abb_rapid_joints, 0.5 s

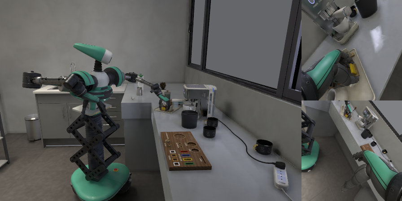R joints 70 116 -57 113 136 -74 -63, 328 -424 1042, 0 0 -100, 51 86 0, 96, tips 15 -12 123, 21 106 124, 4 106 125, -13 107 122, -28 104 102. L joints 12 84 -17 115 63 -46 32, 485 354 870, 1 -6 -100, -100 6 -1, 38, tips 15 -13 125, 21 -69 126, 4 -63 124, -12 -72 122, -28 -61 109. Torso joints 235. Base. Camera 1039 -1260 1395, -38 89 -25, 92 39 1
T_ROB_R: MoveAbsJ [69.9,116.2,-56.9,112.8,136.5,-74.1,-63.2], vmax, fine, tool0;
T_ROB_R: g_MoveTo 96.0;
T_ROB_R: Set_thumb [15.0,-12.1,123.1];
T_ROB_R: Set_index [21.1,105.7,124.2];
T_ROB_R: Set_middle [4.0,106.3,125.3];
T_ROB_R: Set_ring [-12.5,106.7,121.6];
T_ROB_R: Set_little [-28.1,104.4,102.2];
T_ROB_L: MoveAbsJ [12.3,84.1,-16.9,115.3,63.3,-46.4,32.1], vmax, fine, tool0;
T_ROB_L: g_MoveTo 37.9;
T_ROB_L: Set_thumb [15.4,-13.1,124.7];
T_ROB_L: Set_index [20.7,-69.1,126.3];
T_ROB_L: Set_middle [3.7,-62.7,124.1];
T_ROB_L: Set_ring [-12.1,-71.9,122.0];
T_ROB_L: Set_little [-27.9,-61.2,109.1];
Set_torso [234.7];
Set_base [0.0,0.0,0.0];

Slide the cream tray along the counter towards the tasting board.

T_ROB_R: MoveAbsJ [69.7,115.8,-56.6,112.8,136.2,-74.1,-62.7], vmax, fine, tool0;
T_ROB_R: Set_thumb [14.9,-12.0,123.1];
T_ROB_R: Set_index [21.1,105.6,124.2];
T_ROB_R: Set_ring [-12.6,106.7,121.6];
T_ROB_L: MoveAbsJ [12.8,83.4,-17.0,114.8,63.4,-46.9,31.4], vmax, fine, tool0;
T_ROB_L: g_MoveTo 23.0;
T_ROB_L: Set_thumb [15.8,-23.4,123.8];
T_ROB_L: Set_index [20.9,-60.0,124.5];
T_ROB_L: Set_middle [3.8,-62.3,124.0];
T_ROB_L: Set_ring [-12.1,-70.2,121.7];
T_ROB_L: Set_little [-27.9,-61.1,109.1];
Set_base [-42.6,-22.1,-3.2];
